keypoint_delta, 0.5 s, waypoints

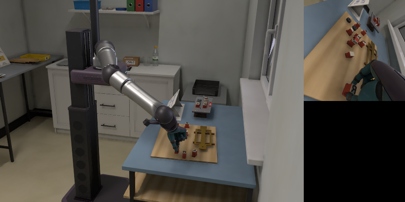R 125 704 1308, 21 97 -8, 34 0 94, 6, tips 15 32 124, 16 62 125, 6 44 69, -10 40 62, -21 40 56. Base. Camera 750, 0 34 94, 100 -1 0

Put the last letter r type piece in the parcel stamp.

R562420590490501495494501479t501514496i502487496m500500496r500501496l500501497 B500500500
